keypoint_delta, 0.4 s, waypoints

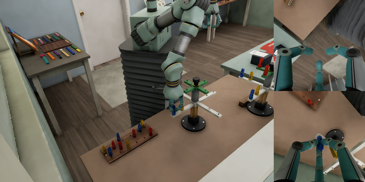R 120 636 774, 4 100 4, 77 -5 64, 8, tips 0 -12 145, 12 7 146, -10 5 146. L 436 416 1309, 0 100 0, -94 0 -34, 38, tips 0 27 132, 23 -13 132, -23 -13 132. Base. Camera 829, -6 55 83, 99 10 0

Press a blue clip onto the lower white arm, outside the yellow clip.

R501518498505500505495501497t501509495i476491485m523494487 L500500500505500502496500499t500501500i500500500m500500500 B500500500
